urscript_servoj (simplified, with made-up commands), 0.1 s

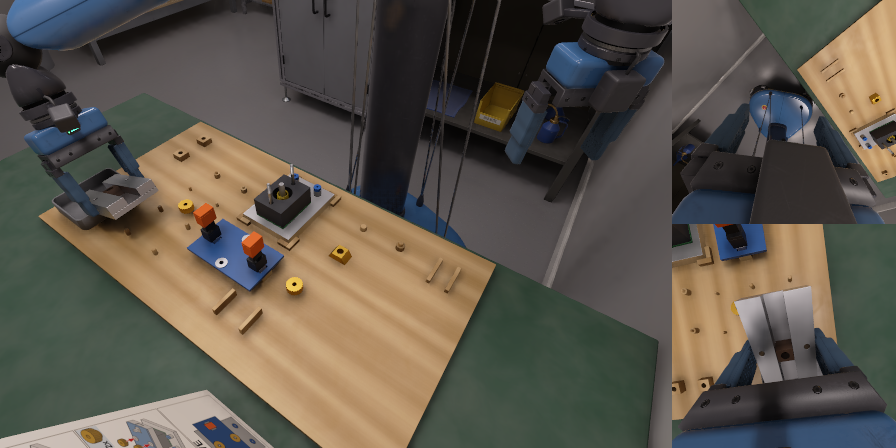R joints 62 26 48 21 -83 63, 360 -583 69, 24 29 -93, 77 -64 1, 76. L joints -24 12 96 0 -108 24, 468 40 202, 0 0 -100, 0 -100 0, 94. Torso joints 845. Base. Camera 823 -280 481, -66 8 -74, 10 99 2
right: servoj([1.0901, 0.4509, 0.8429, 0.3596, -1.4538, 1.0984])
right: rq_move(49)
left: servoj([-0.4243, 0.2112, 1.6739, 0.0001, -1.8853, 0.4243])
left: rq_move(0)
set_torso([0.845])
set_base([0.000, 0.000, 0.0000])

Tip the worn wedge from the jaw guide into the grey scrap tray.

right: servoj([1.1015, 0.4667, 0.8168, 0.3799, -1.4627, 1.0831])
right: rq_move(76)
left: servoj([-0.4237, 0.2101, 1.6753, 0.0002, -1.8851, 0.4237])
set_base([0.000, 0.000, -0.0002])
